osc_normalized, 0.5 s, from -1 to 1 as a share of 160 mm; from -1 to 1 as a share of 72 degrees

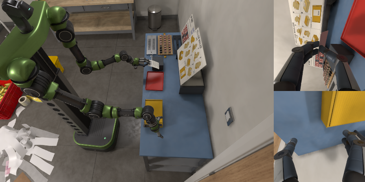R 766 -208 939, 34 30 -89, -16 95 26, 123, tips 0 -71 145, 12 69 147, -12 70 147. L 620 386 966, 99 8 -14, -14 -1 -99, 0, tips 0 5 144, 12 -6 146, -12 -7 146. Base. Camera 760 -684 2155, -14 53 -83, 99 13 -9

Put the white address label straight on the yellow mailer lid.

[0.000, 0.000, 0.000, 0.000, 0.000, 0.000, -0.95, 0.000, 0.000, 0.000, 0.000, 0.000, 0.000, 0.000, 0.000, 0.000, 0.084, -0.728, 0.003, 0.000, 0.000, 0.000, 1.00, 0.000, 0.000, 0.000, 0.000, 0.000, 0.000, 0.000, 0.000, 0.000, 0.000, 0.000, 0.000]
